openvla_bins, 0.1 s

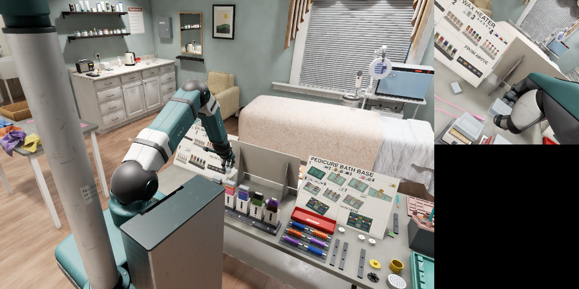R 48 128 1328, -9 85 51, 55 -38 74, 20, tips 16 29 124, 21 63 125, 5 64 125. Base. Camera 958, 1 -89 -46

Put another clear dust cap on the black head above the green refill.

128 128 128 128 128 128 14 128 128 128 128 128 128 128 128 128 108 128 130
